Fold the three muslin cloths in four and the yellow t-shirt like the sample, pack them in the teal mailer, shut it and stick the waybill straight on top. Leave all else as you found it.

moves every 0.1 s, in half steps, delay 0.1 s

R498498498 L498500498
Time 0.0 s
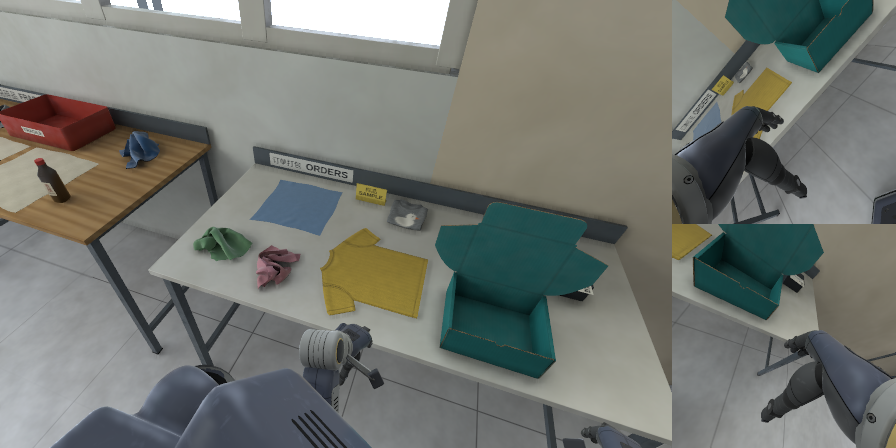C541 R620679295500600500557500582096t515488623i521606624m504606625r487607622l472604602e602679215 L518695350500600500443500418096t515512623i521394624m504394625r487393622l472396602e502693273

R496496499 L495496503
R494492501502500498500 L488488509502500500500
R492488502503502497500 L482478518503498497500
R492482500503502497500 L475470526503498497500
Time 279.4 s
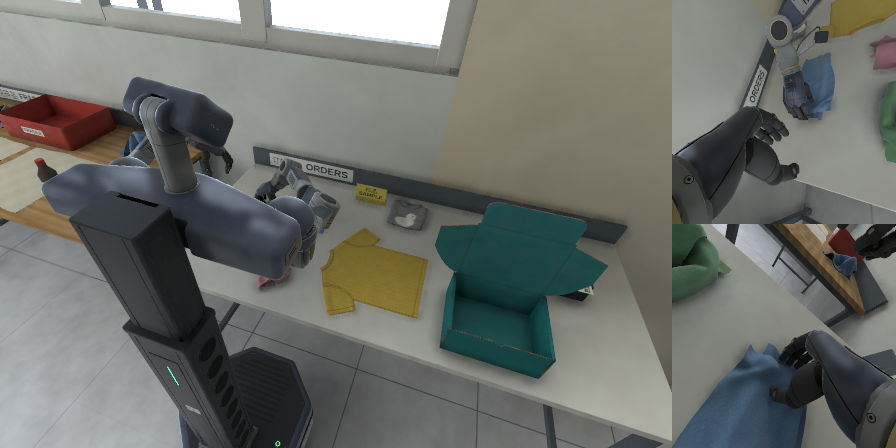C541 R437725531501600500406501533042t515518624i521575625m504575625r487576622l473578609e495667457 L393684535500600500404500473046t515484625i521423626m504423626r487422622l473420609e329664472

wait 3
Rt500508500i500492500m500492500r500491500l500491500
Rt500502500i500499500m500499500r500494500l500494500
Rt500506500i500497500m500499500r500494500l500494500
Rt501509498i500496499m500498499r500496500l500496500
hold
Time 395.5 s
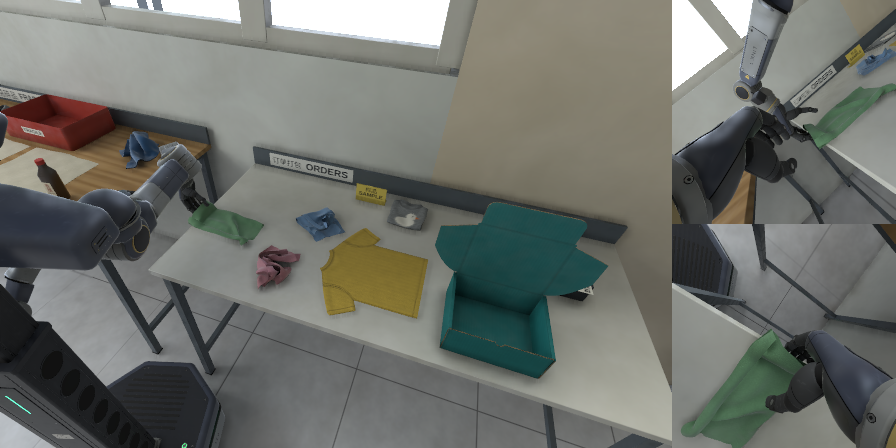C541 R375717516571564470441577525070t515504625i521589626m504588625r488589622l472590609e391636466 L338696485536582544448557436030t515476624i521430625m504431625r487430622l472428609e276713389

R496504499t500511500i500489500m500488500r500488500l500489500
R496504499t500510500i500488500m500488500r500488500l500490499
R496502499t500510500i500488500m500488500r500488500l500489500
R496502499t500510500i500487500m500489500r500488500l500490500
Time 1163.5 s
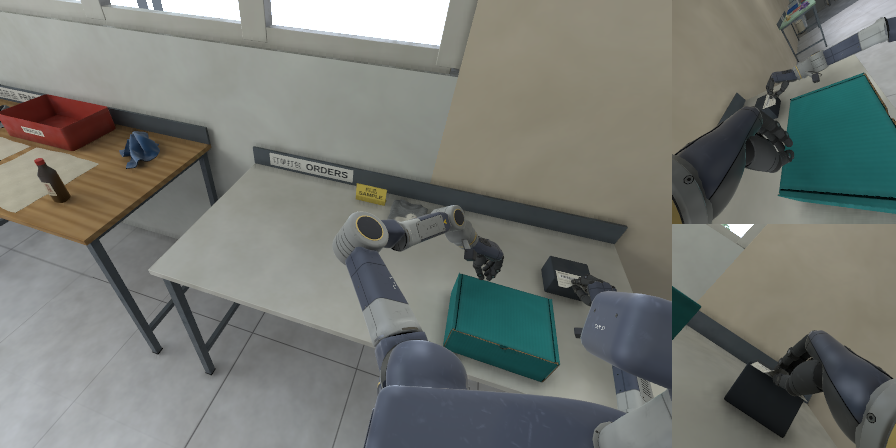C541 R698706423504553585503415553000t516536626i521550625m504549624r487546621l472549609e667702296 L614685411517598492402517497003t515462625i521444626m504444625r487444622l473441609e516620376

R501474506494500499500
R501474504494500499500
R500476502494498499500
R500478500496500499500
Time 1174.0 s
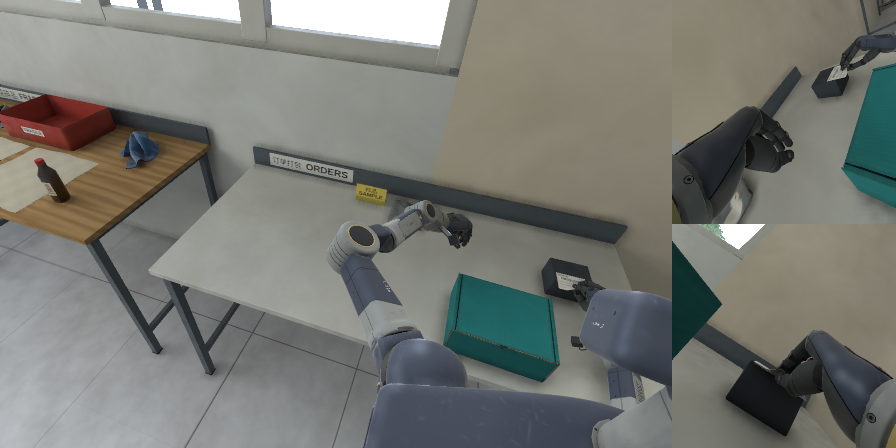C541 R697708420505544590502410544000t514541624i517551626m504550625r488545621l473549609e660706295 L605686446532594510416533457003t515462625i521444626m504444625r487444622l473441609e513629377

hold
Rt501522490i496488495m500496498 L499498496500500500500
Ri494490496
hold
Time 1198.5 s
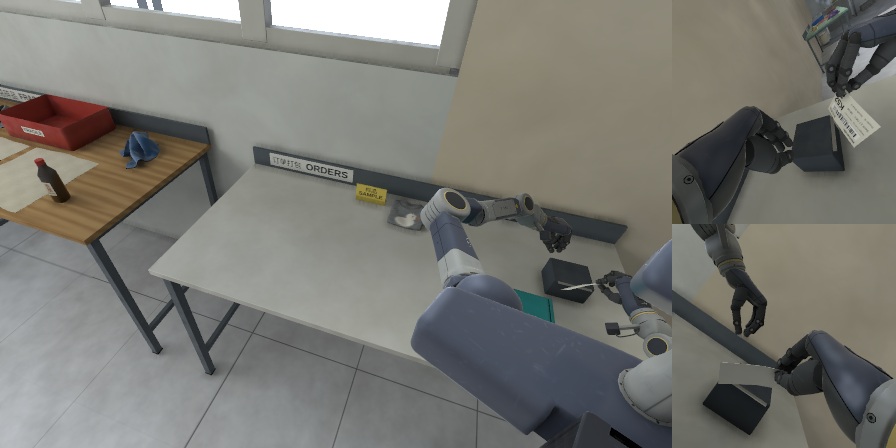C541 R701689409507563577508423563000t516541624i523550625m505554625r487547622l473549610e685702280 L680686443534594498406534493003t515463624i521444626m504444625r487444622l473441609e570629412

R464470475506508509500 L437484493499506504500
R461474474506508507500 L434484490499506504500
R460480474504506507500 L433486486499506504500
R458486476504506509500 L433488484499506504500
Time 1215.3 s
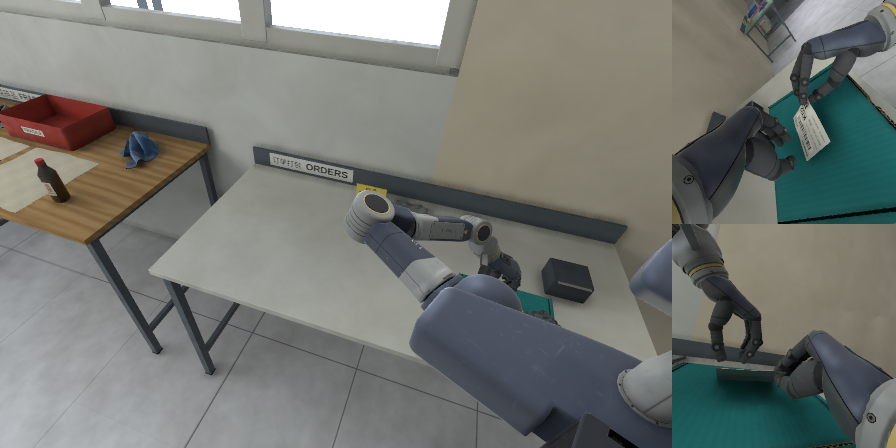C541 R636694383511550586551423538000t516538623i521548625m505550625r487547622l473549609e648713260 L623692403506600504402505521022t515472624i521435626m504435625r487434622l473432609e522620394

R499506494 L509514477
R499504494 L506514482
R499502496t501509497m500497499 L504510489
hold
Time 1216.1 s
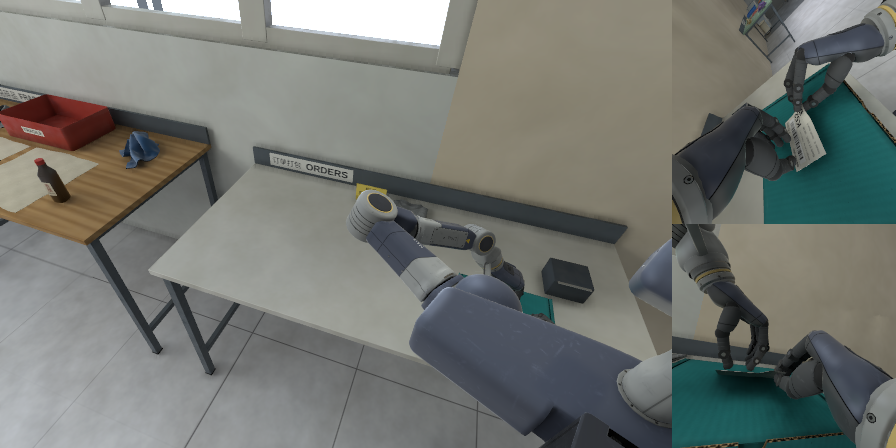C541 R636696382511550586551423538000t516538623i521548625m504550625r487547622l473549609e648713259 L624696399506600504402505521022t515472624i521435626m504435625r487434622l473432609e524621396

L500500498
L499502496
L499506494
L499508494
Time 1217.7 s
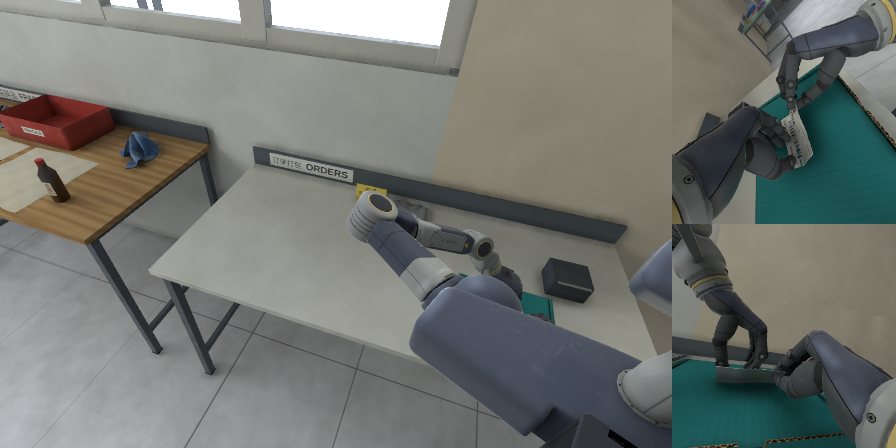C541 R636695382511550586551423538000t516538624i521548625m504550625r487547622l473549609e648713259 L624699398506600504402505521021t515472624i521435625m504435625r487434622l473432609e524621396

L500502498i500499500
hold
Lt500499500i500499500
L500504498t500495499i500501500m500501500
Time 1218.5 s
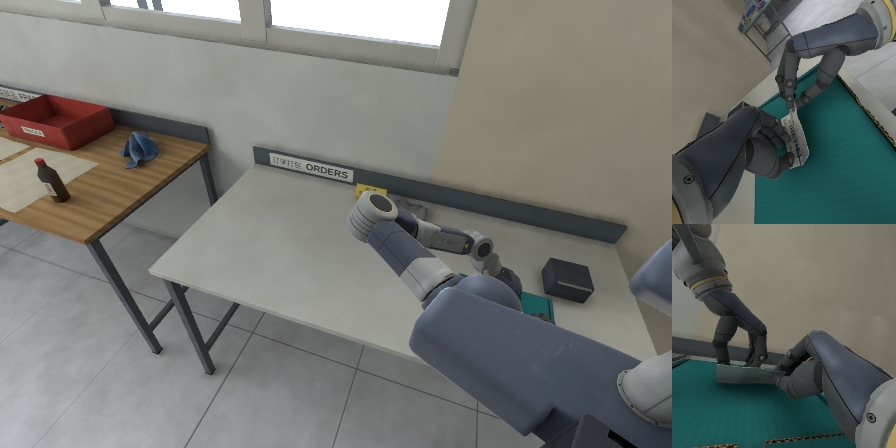C541 R636695382511550586551423538000t516538624i521548625m504550625r487547622l473549609e648713259 L624700398506600504402505521013t515465622i521437624m504437624r487434622l473432609e524622396

Lm500500501
Lt500502501i500499501
Lm500499501
Rt501507498i499495498m500498499 Lt500504501i500498501
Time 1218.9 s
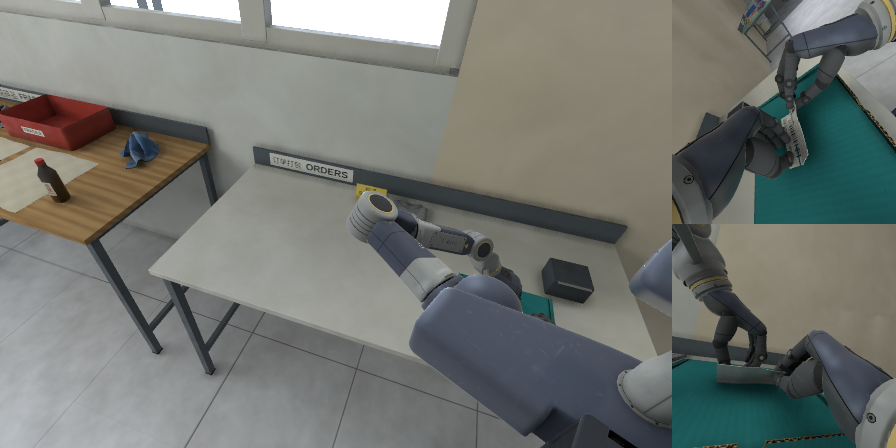C541 R636695382511550586551423538000t516538624i521548625m504550625r487547622l473549609e648713259 L624700398506600504402505521013t515465623i521437625m504436625r487434622l473432609e524622396

R501498496t500502500i500498500m500499500
R503496495t500499500i500501500m500501500r500501500l500501500 L500504498t500505501m500499500
R505494497t500498500i500502500m500502500r500503500l500502500 L500504498
R506494499t500497500i500505501m500504500r500504500l500504500
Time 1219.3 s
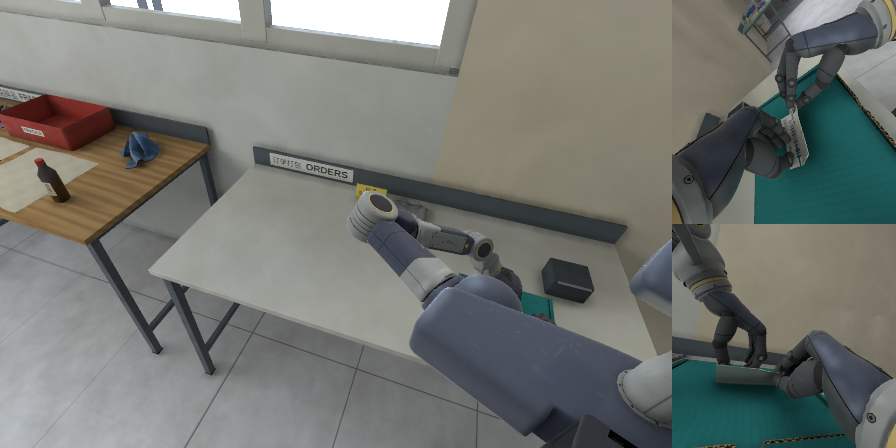C541 R636695382511550586551423538000t516535624i521547624m504551625r487547622l473550609e648713259 L624700398506600504402505521015t515466623i521436625m504435625r487434622l473432609e524622396

R504492499t500497499i500507501m500505500r500505500l499505500 Lt500505502
R504492499t499492499i501519500m500511499r500513500l499514501
R504494499t499491499i501516500m500511500l500512500
R504496499t498492500i500507499r501508499l500509500
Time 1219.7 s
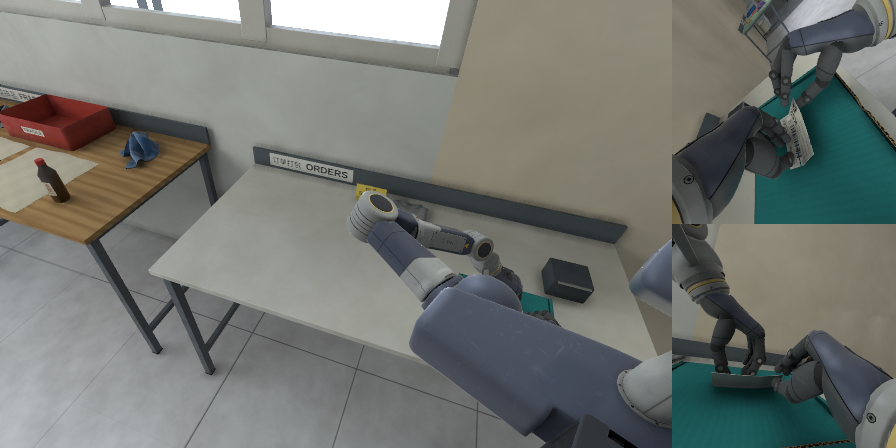C541 R637694382511550586551423538014t516529624i521556626m504558625r487556622l472559609e648713259 L624700398506600504402505521015t515466623i520435625m504435625r487434622l473432609e524622396

R502496500498500498500t499494500i500505500r500506500l500505500
R500498500493498497500t499497500r500504500
R500498500487496499500l500502500 Lt500507501
R500498500483494498500 Lt500508502
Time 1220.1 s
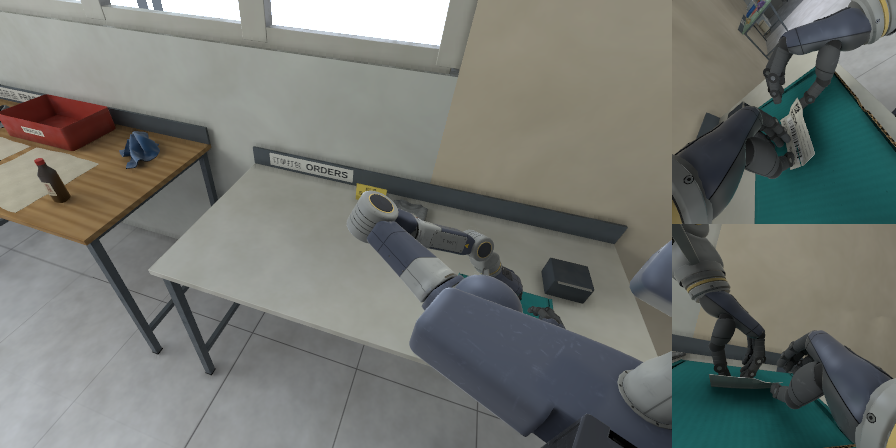C541 R637694382511553584550424542027t515522624i521564625m504564625r487564621l472567609e648713260 L624700398506600504402505521016t515466623i520435625m504435625r487434622l473432609e525622396

R500498500480494494500t500501501 Lt500509502
R500498500478494495500t500502501 Lt500510502
R500498500478492495500t499503501 Lt500511502
R500498500478492495500t499503500 Lt500511502
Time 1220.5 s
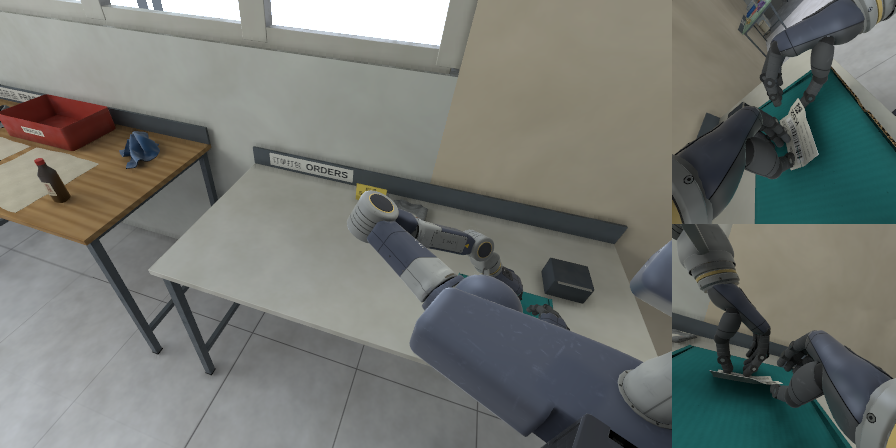C541 R637694383509565575545430555027t515523625i521564625m504564625r487565621l472567609e648713263 L624700398506600504402505521017t515467623i520435625m504435625r487434622l473432609e525622396

R500500500476492495500t499503500 Lt500512502
R498500500476492495500 Lt500512502
R498498500478492493500
R498498500478492493500t499501499 Lt499512502
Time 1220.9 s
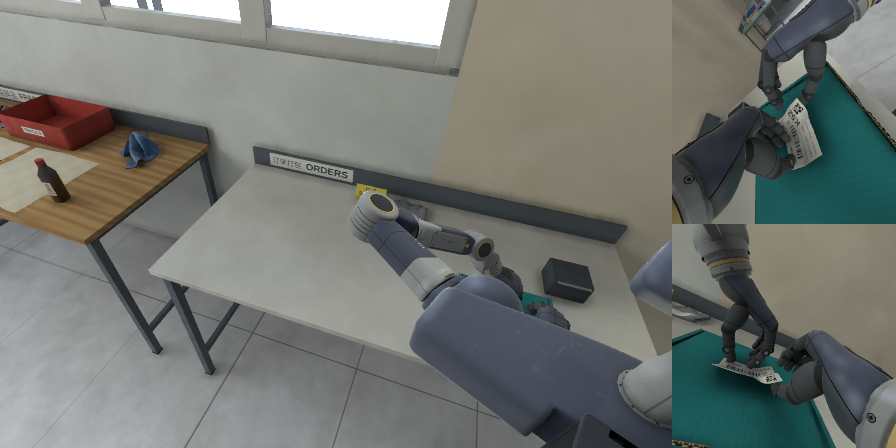C541 R637694383508577563539439569024t515525625i521564625m504564625r487565621l472567609e649713269 L624699398506600504402505521020t515470624i520435625m504435625r487434622l473432609e525621396

R498500500476492495500t499501499
R498500500476492495500 Lt499511502
R498500500479492496500t500502500
R498500500483494496500t500503500
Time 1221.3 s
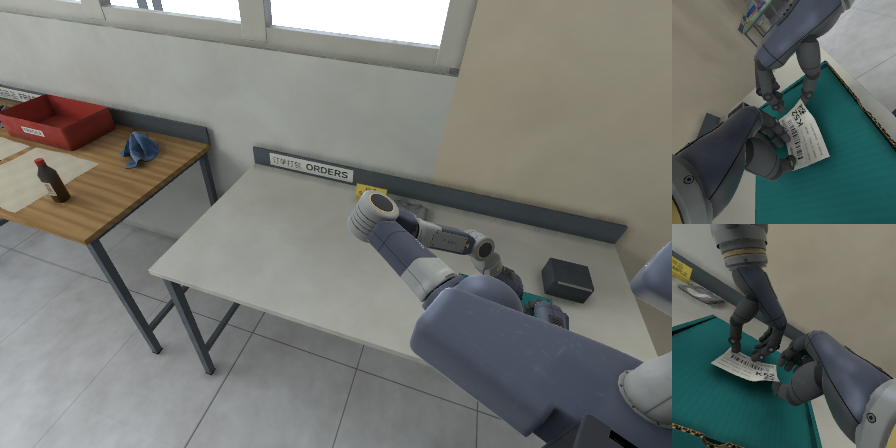C541 R636695383507587548531452582023t514527624i521564625m504564625r487565621l472567609e650712280 L625699398506600504402505521022t515472624i520435625m504435625r487434622l473432609e525621396

R500500500487496497500
R498500498491496498500
R499500496496498499500
hold
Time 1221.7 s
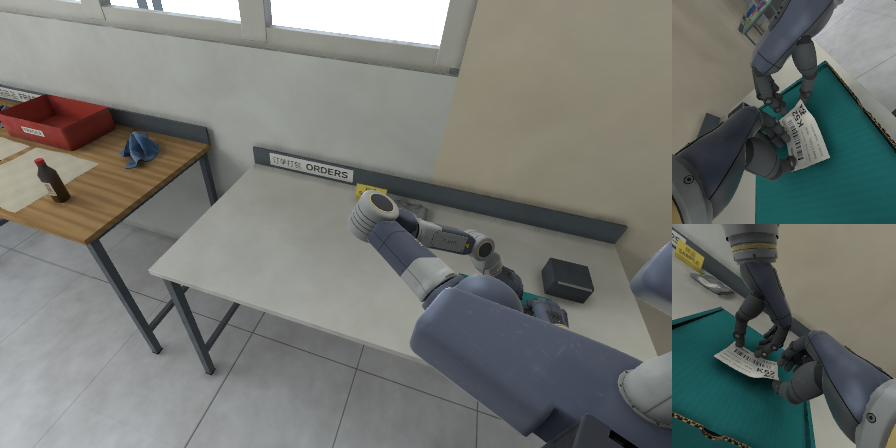C541 R636695382508590542528458586020t515529624i521564625m504564625r487565621l472567609e651711284 L624699398506600504402505521022t515472624i520435625m504435625r487434622l473432609e525621396

R499498494 Lt499509502
R498498490
R495500489
R496500491
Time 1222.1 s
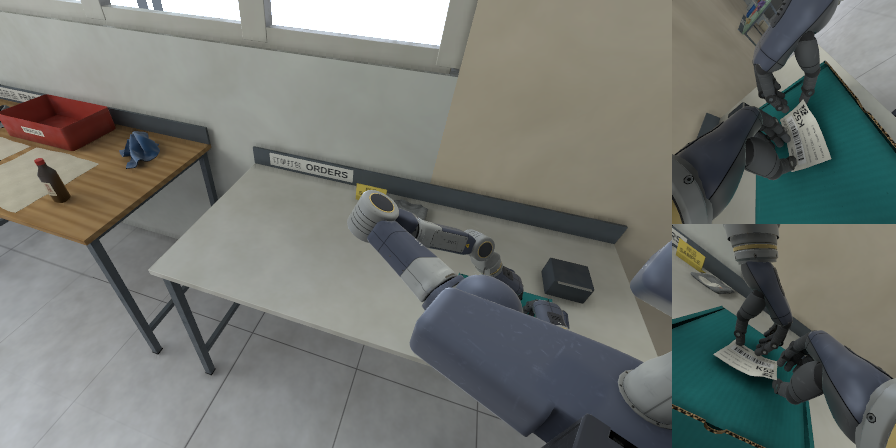C541 R636695381508590542528458586020t515529624i521564625m504564625r487565621l472567609e651712283 L624699398506600504402505521022t515473625i520435625m504435625r487434622l473432609e525621396

R498500492 Lt499508501
hold
hold
R500498498
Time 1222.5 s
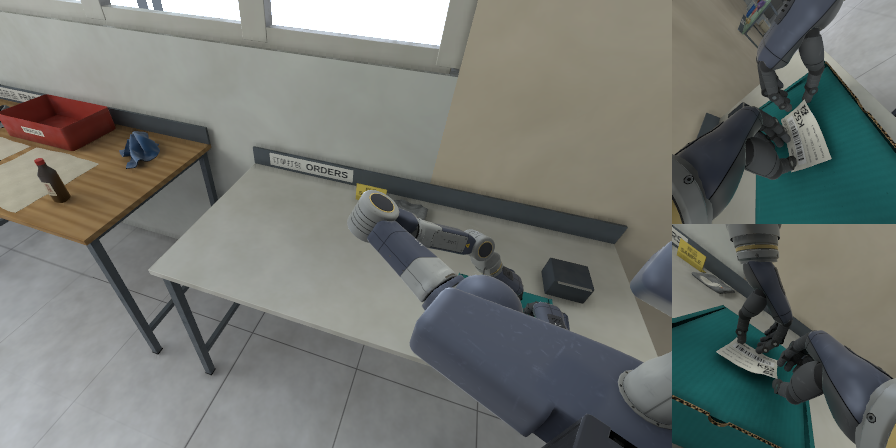C541 R636695380508590542528458586020t515529624i521564625m504564625r487565621l472567609e651712283 L624699398506600504402505521022t515473625i520435625m504435625r487434622l473432609e525621396

Lt499507501
hold
hold
hold
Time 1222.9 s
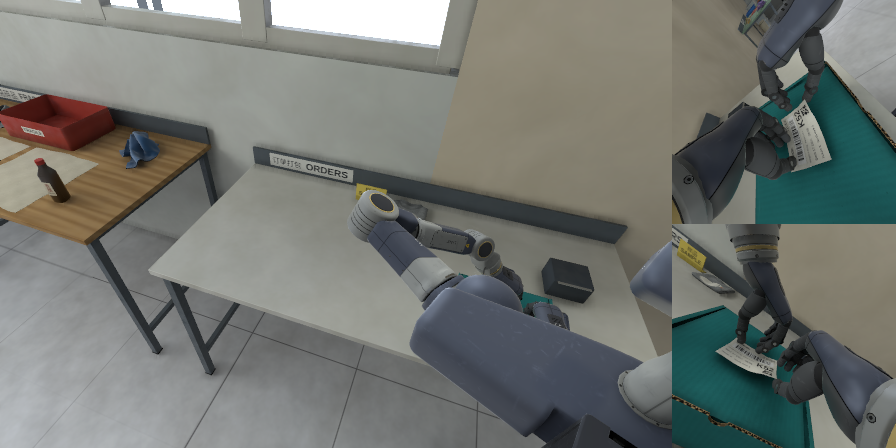C541 R636695380508590542528458586020t515529624i521564625m504564625r487565621l472567609e651712283 L624699398506600504402505521023t515473625i520435625m504435625r487434622l473432609e525621396

Lt499506500
hold
R500500498
R501500494
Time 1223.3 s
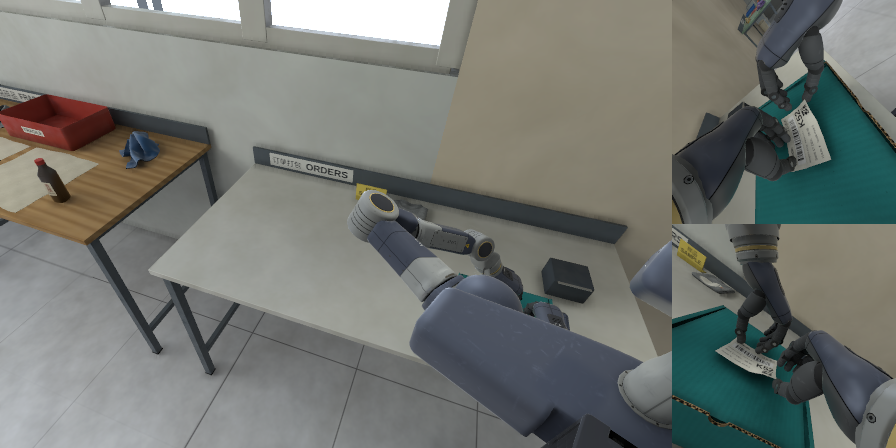C541 R636695380508590542528458586020t515529624i521564625m504564625r487565621l472567609e651712283 L624699398506600504402505521023t515473624i520435625m504435625r487434622l473432609e525621396

R502500489 Lt499505501
R503500487
R503500485 Lt499504501
R502500483
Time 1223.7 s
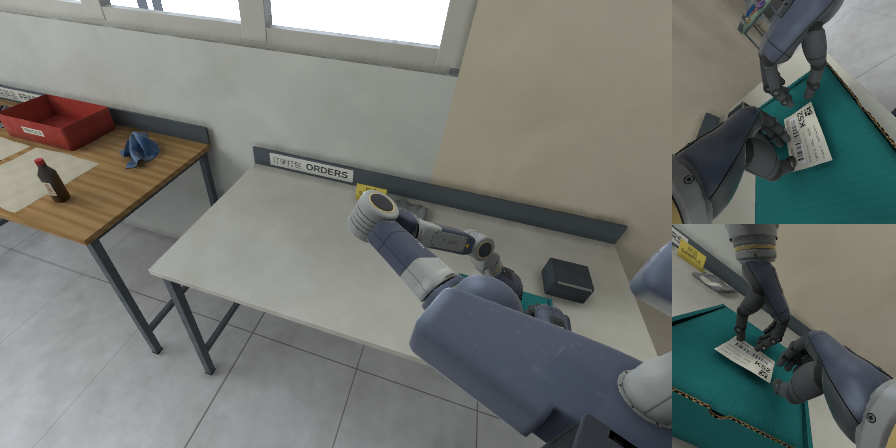C541 R636695377508590542528458586020t515529624i521564625m504564625r487565621l472567609e650712280 L624699398506600504402505521023t515473624i520435625m504435625r487434622l473432609e525621396

R501498485
R502500489
Lt499504501
hold
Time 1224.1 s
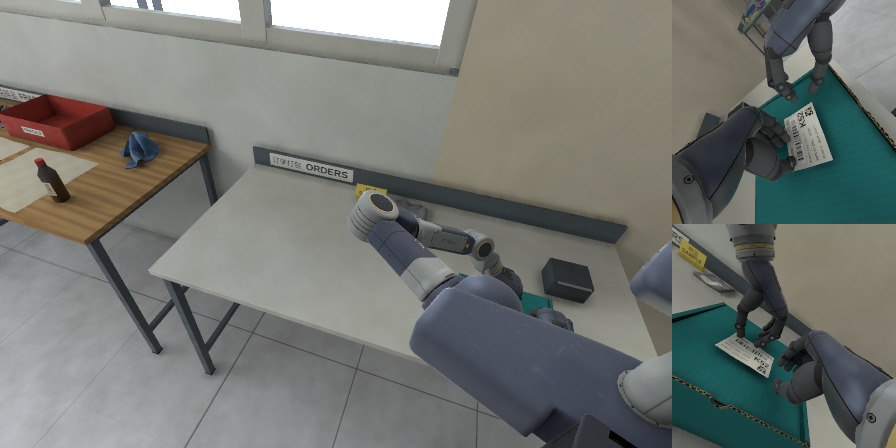C541 R636696375508590542528458586020t515529624i521564625m504564625r487565621l472567609e650713278 L624699398506600504402505521023t515473624i520435625m504435625r487434622l473432609e525621396

Lt500503501
hold
hold
R503496495
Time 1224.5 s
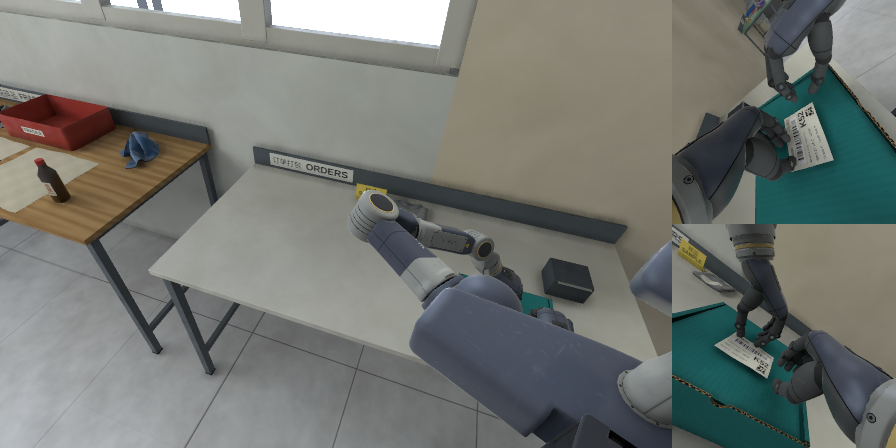C541 R636695376508590542528458586020t515529624i521564625m504564625r487565621l472567609e650713278 L624699398506600504402505521022t515473624i520435625m504435625r487434622l473432609e525621396

R507490494500498500500 Lt499503501
R512482491502494500500 L500506498500498500500
R520476489502492498500 Lt499502501
R526476486502490498500 L498506498500498498500
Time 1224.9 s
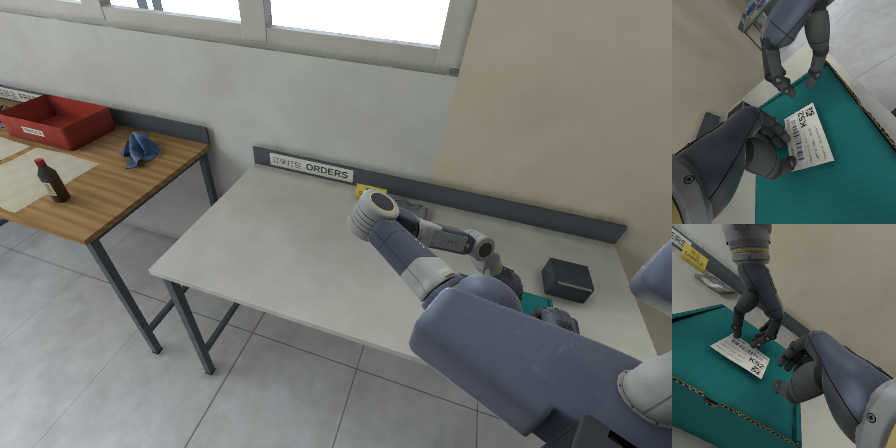C541 R638693374507590543525457587020t515529624i521564625m504564625r487565621l472567609e650713278 L624699398505600504402504520022t515473625i520435625m504435625r487434622l473432609e525621396

R532476485502488498500 L498506498500496498500
R536480486502486498500
R538484488503484497500 L500506498500498500500
R541488489504482499500 L500506498500498500500
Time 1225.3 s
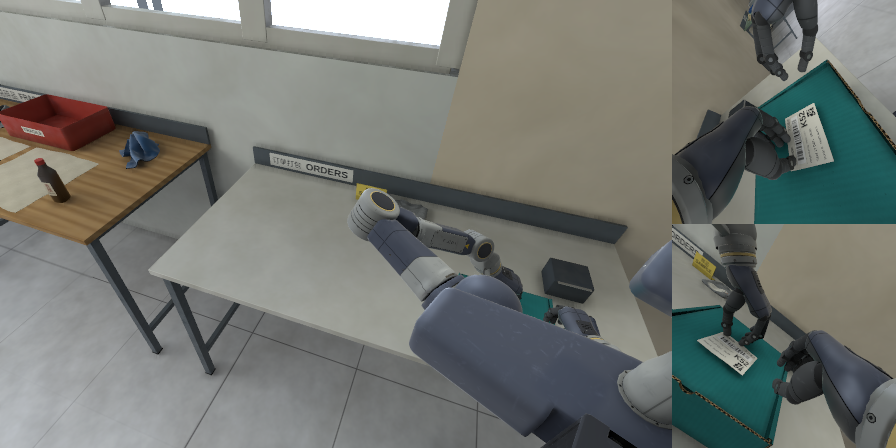C541 R646688372504589545514455588020t515529624i521564625m504564625r487565621l472567609e651713276 L624699398506600504402505518022t515472625i520435625m504435625r487434622l473432609e525619396

R535490492504486499500 L500506498502498498500e496510499
R520494496 Le494512499
hold
R500500498500500500500 L498506498500500500500
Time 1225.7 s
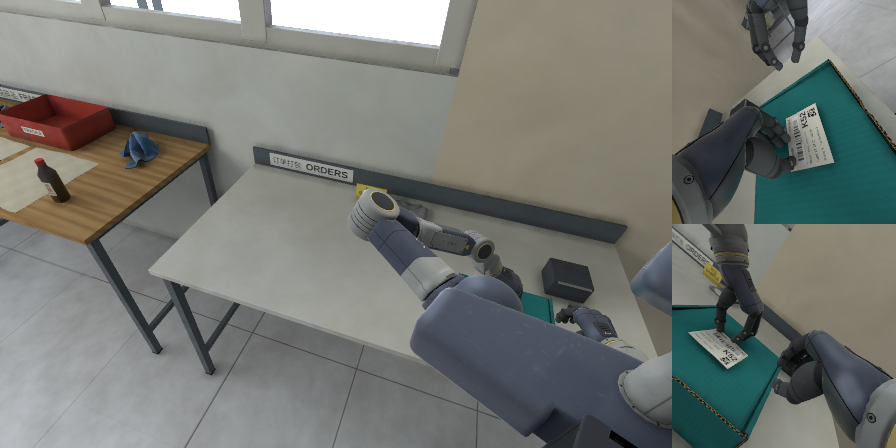C541 R651686371502588547508453588020t515529624i521564625m504564625r487565621l472567609e651713275 L624699398506600505402505517022t515472625i520435625m504435625r487434622l473432609e525620396

Lt500501500
hold
L500498498500500500500t500502500
hold
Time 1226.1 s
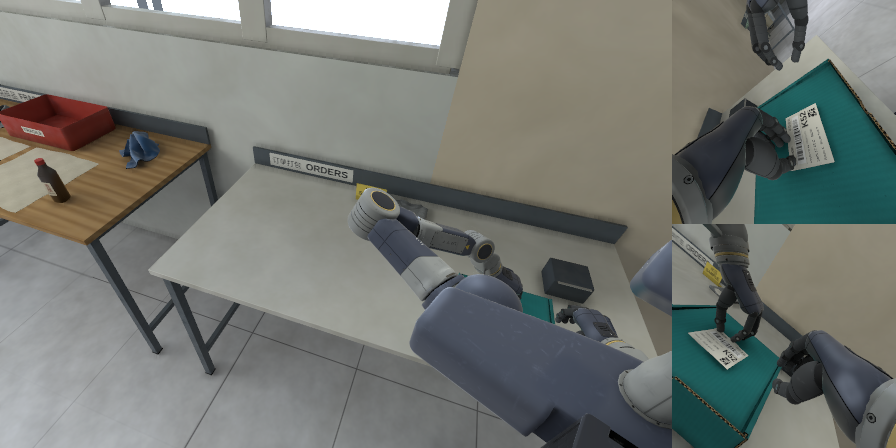C541 R651687371502589546508454588020t515529624i521564625m504564625r487565621l472567609e651713274 L624699398505600505401504517022t515472625i520435625m504435625r487434622l473432609e525619396

L502500498t500501500
Lt500499500
hold
Lt500498500
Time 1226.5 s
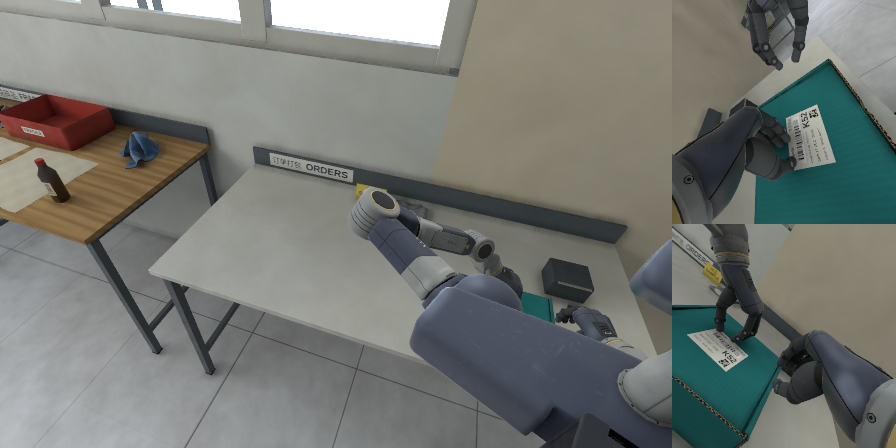C541 R651686371502589546508454588020t515529624i521564625m504564625r487565621l472567609e651713274 L624699398505600505401505517023t515473625i520435625m504435625r487434622l473432609e525619396

L499502496
L499506496t501498499
hold
L502506498500498500500t502498499
L502504498500496500500t502498500e502504502
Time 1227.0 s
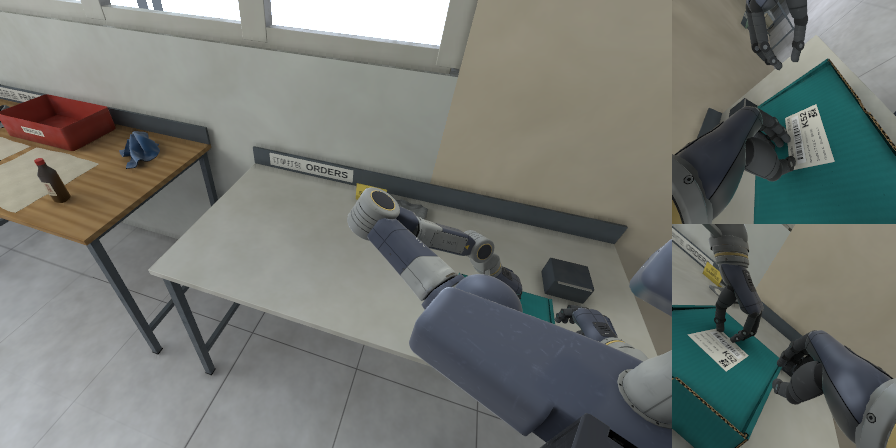C541 R651687371502589546508454588020t515529624i521564625m504564625r487565621l472567609e651713274 L624699398505600505401504516022t514473624i520435625m504435625r487434622l473432609e525619396

L502504498500494498500e496508499
L501504496500494498500t502497500e494510499
L499504496500494498500e496510499
L501504496500494498500e500504500
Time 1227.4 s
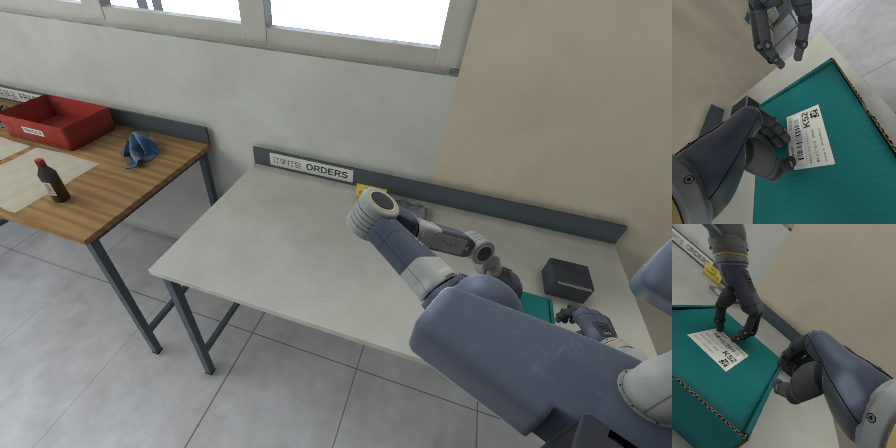C541 R651686371502589546508454588020t515529624i521564625m504564625r487565621l472567609e651713274 L624699398506600505401505512022t514472624i520435625m504435625r487434622l473432609e524619396

L501504496500494498500t503497500
L501504496500496500500e502504502
L501504496500496500500e496512501
L501504496t503497500e496512501
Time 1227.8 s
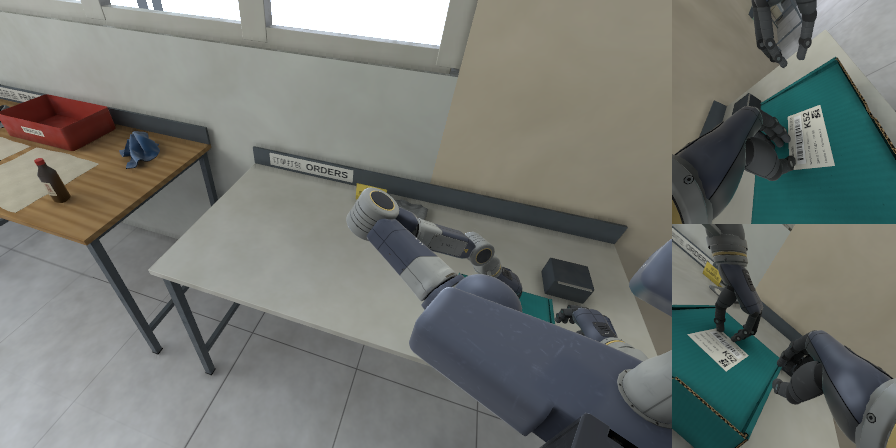C541 R651687371502589546508454588020t515529624i521564625m504564625r487565621l472567609e651713274 L624699398505600505400505509022t514472624i520435625m504435625r487434622l473432609e524619396

Lt504497500e496506501
hold
hold
R507498496500498500500 L503500495
R518498496502496500500 L503494493498502500500
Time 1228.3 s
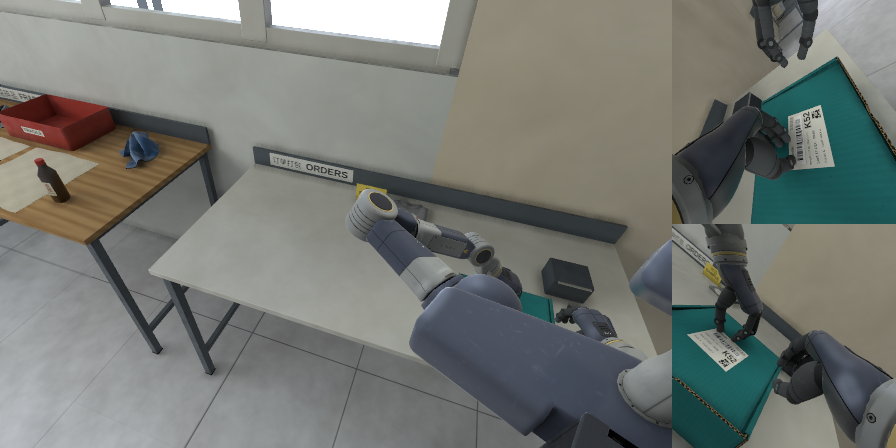C541 R651687371502589546508454588020t515529624i521564625m504564625r487565621l472567609e651713274 L624699398505600505400505508020t515471624i520435625m504435625r487434622l473432609e524620396

R528496496504492499500 L504486491
R534496495504490499500 L504482489500504500500t499501500e498502498
R538494494503488497500 L505488485499506504500t498502500e508508507
R540494493503488497500 L508494482497508507500
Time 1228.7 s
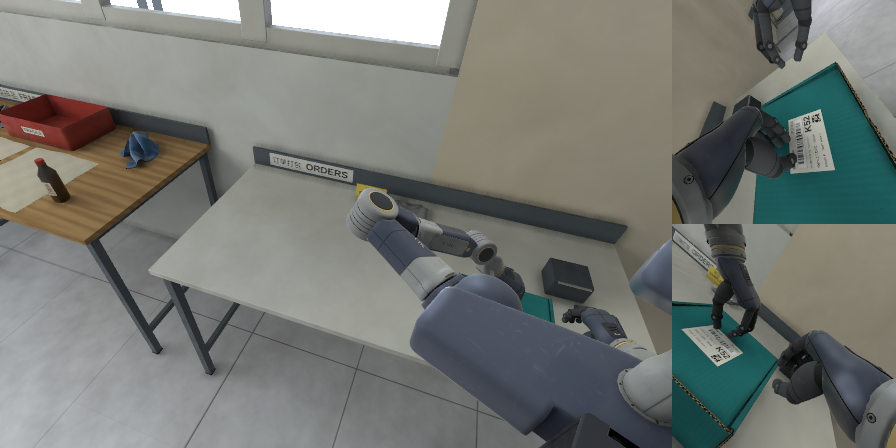C541 R656686370500588548503452588020t515529624i521564625m504564625r487565621l472567609e651713274 L625697397505600505401505510019t518469624i520435625m504435625r487434622l473432609e524620395

R540496495502490500500 L510498479497510507500t498502500
R538498494502490500500 L509500476497510507500t499501500e518508515
R529496494502492500500 L510500469495510507500e518510517
R520496496502494500500 L509500467495510507500e520514518
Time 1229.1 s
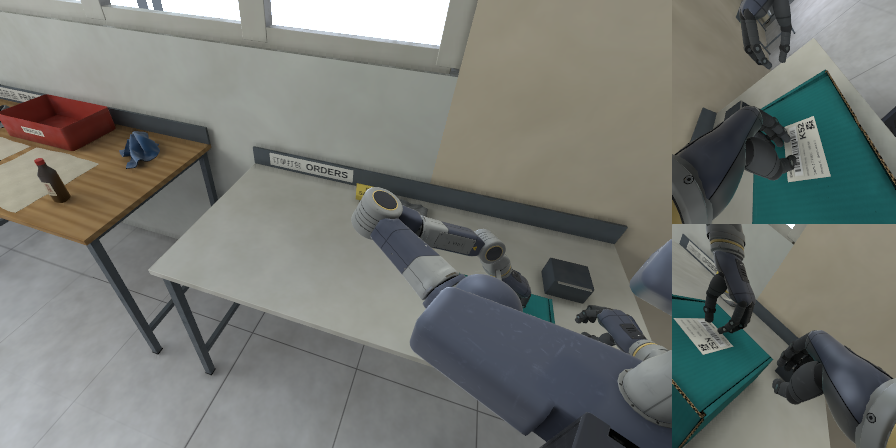C541 R666685370496587550495450587020t515529624i521564625m504564625r487565621l472567609e654713276 L626697392499600502402499517021t515472624i520435625m504435625r487434622l473432609e528621399

L510498469497510507500e524510517
R503500497 L510500471497508507500e528504516
L509502476497506507500e524506515
L506502480497506505500e515510511
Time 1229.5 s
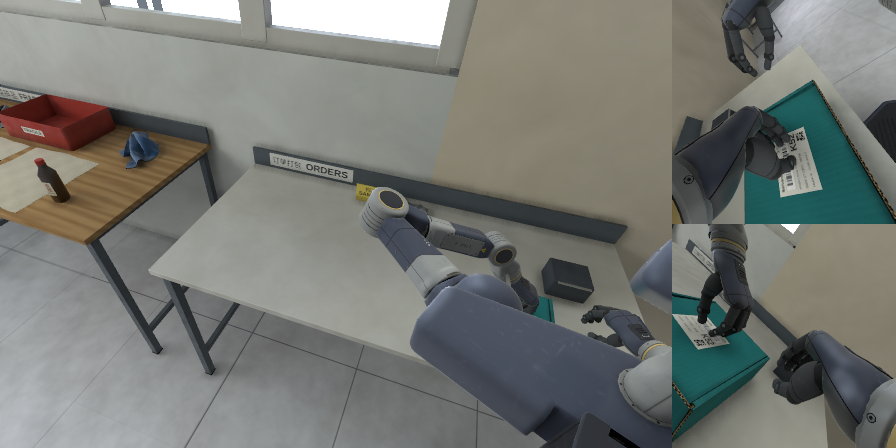C541 R667685370496586550493450586020t515529624i521564625m504564625r487565621l472567609e654712276 L628697386495600500403495524021t515472624i520435625m504435625r487434622l473432609e532622402

L505504487e510510508
L504504491e505504505
L501504494e505502503
Le502502502
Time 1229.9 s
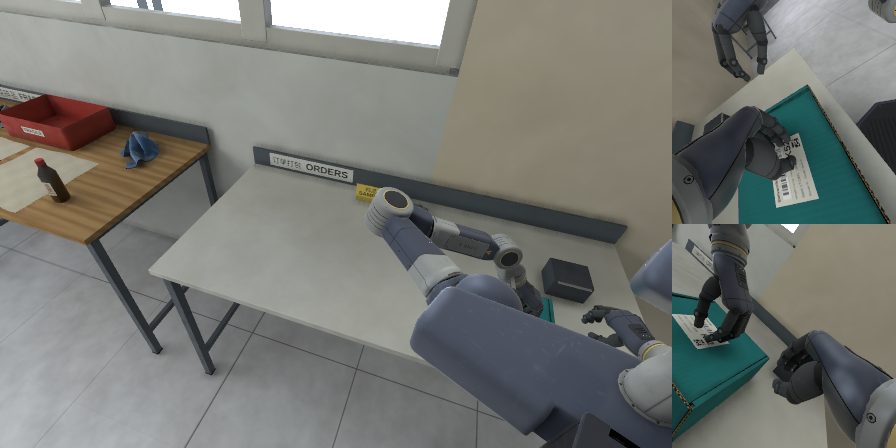C541 R667685370496587550493450586020t515529624i521564625m504564625r487565621l472567609e654712276 L629698383493600498404493526021t515472624i520435625m504435625r487434622l473432609e535624403

hold
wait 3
L500500498
L500504498
L500506498
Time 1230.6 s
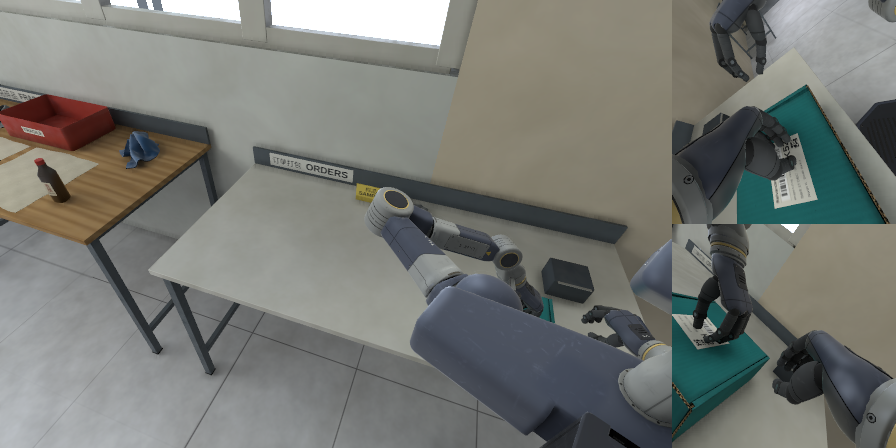C541 R667685370496587550493450586020t515529624i521564625m504564625r487565621l472567609e654712276 L629698383493600498404493526021t515472624i520435625m504435625r487434622l473432609e535624403

L502504498
L501504496
L499504496
hold
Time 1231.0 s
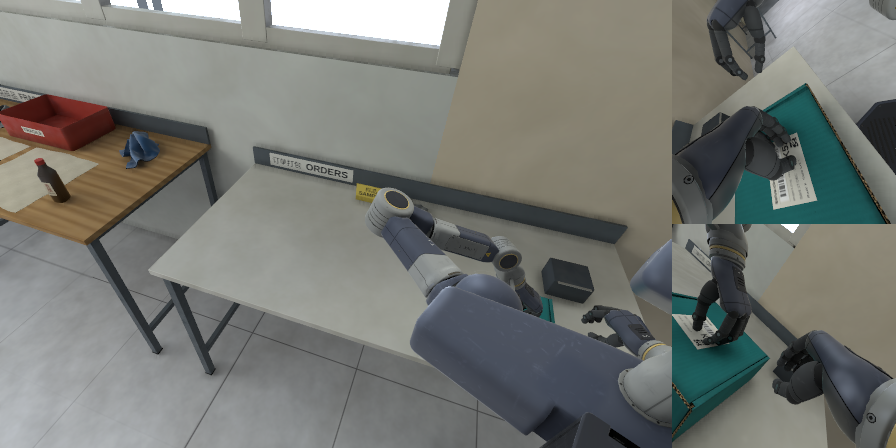C541 R667685370496587550493450586020t515529624i521564625m504564625r487565621l472567609e654712276 L629700383493600498404493526021t515472624i520435625m504435625r487434622l473432609e535624404

L500502498
Lm500499501
hold
Lm500498501
L498504498
hold
L498506498m500497501
Li501499500
L498506498i501499500m500497502
Lm500496502
hold
Lm500496503
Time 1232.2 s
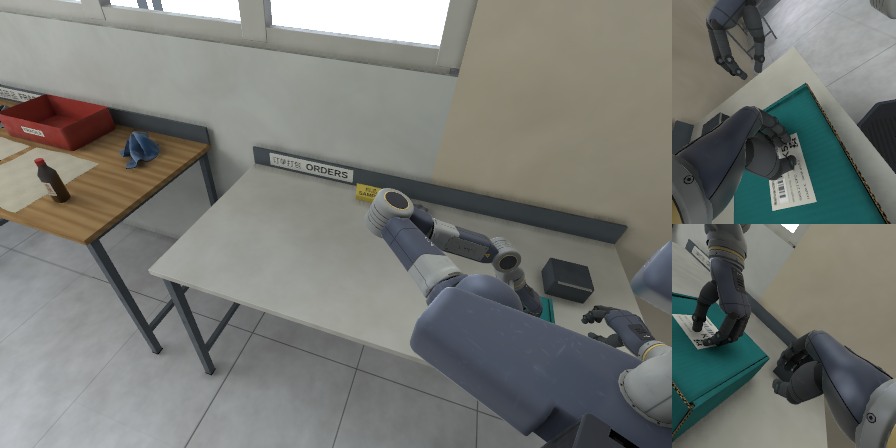C541 R667685369496587550493450586020t515529624i521564625m504564625r487565621l472567609e654712276 L630700383493600499404494526021t515472624i521435625m504436624r487434622l473432609e535625404

hold
L498508498497500503500m500495503
L498512498493500504500
hold
Lm499493504
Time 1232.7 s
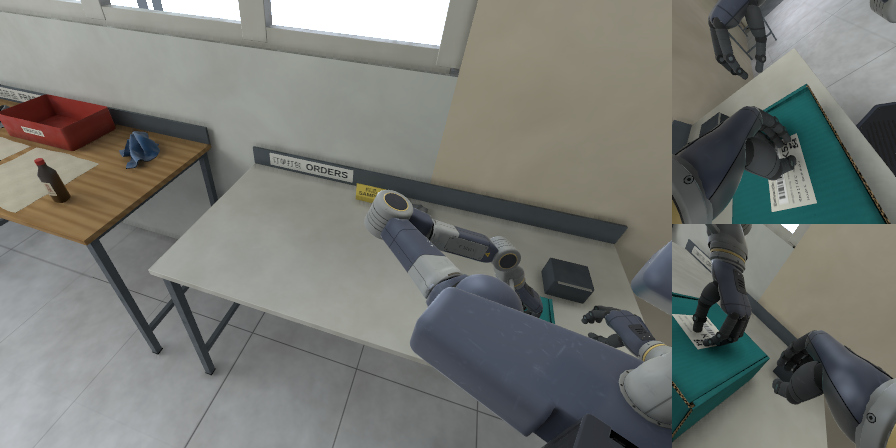C541 R667685369496586550493450586020t515529624i521564625m504564625r487565621l472567609e654712276 L630700383493600496404495526020t515472624i521435625m504437624r487434621l473432609e535626404

hold
L496508499m499492504
L496498499i499498501m500491505
L496488499i499499501
L490486502
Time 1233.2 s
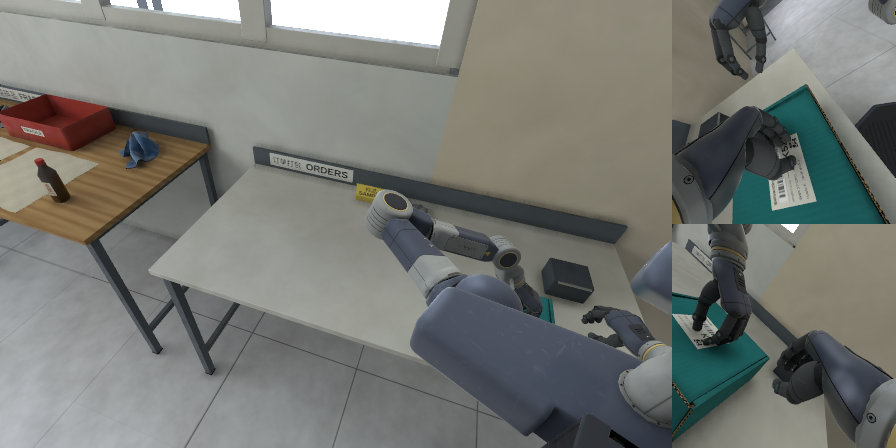C541 R667685370496587550493450586020t515529624i521564625m504564625r487565621l472567609e654712276 L629699383492600496404494526024t515472624i521434626m504432628r487434622l473432609e535625404

L482490504i500501500m500495502
L479494505m500504497
L481502506m500506497
L488510503m500506497
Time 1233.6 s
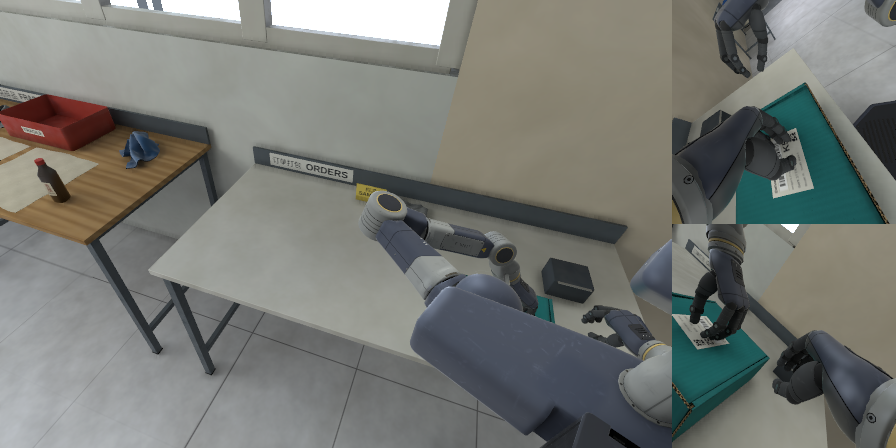C541 R667685370496587550493450586020t515529624i521564625m504564625r487565621l472567609e654712276 L626698385492600495404493526024t515472624i521434626m504430627r487434622l473432609e531625402

L496516499
L500516498
L500514498
hold
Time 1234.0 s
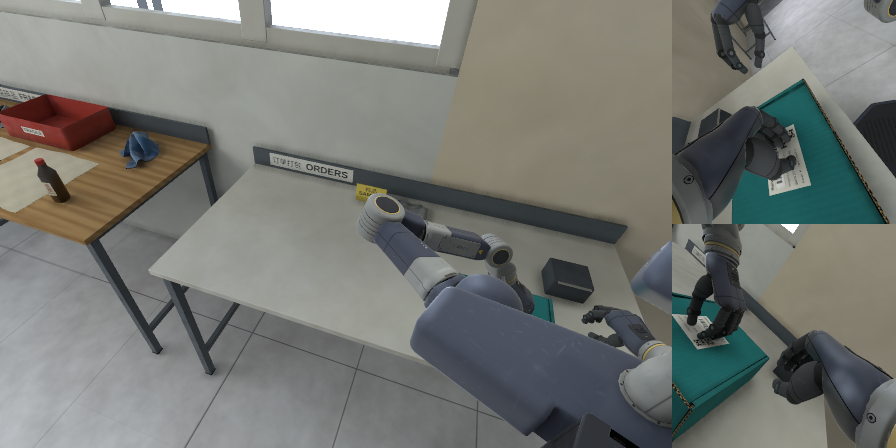C541 R667685369496586550493450586020t515529624i521564625m504564625r487565621l472567609e654712276 L625700385493600496404494526020t515472624i521436625m504437624r487434622l473432609e530627401

L494512501
Lm500497502
L494510501i501498500m500496502
L496500501
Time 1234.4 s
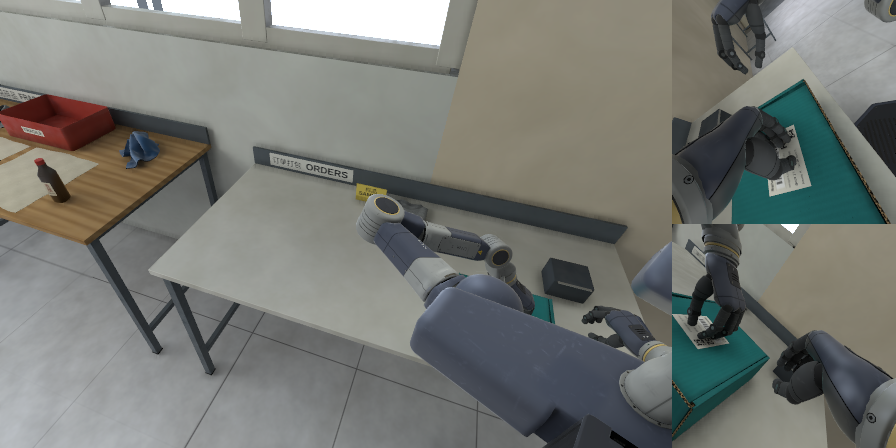C541 R667685369496586550493450586020t515529624i521564625m504564625r487565621l472567609e654712276 L625700385493600496404495526020t515472624i521436625m504437624r487434622l473432609e530627401

L494488499
L488484503m500497502
L482488504i500501500m500500501
L480494504m500501499
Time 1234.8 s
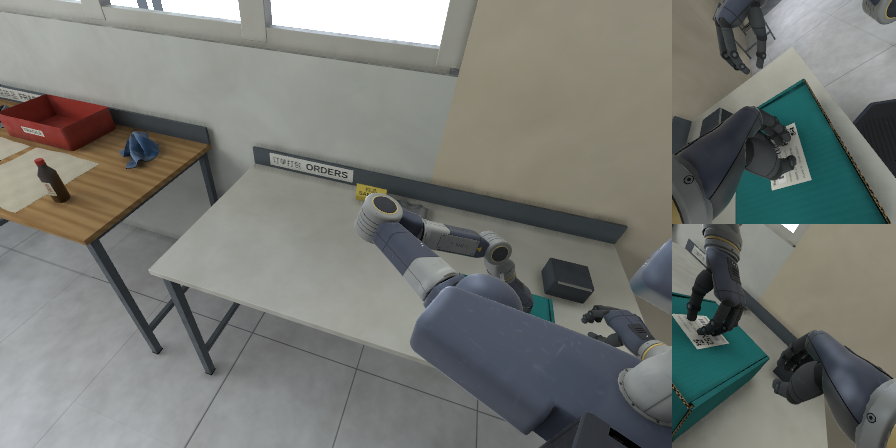C541 R667685370496587550493450586020t515529624i521564625m504564625r487565621l472567609e654712276 L623698386492600495404493526023t515472624i522434625m504433626r487434622l473432609e527626400

L481502506m500502499
L488510503
L496516499
L500516498
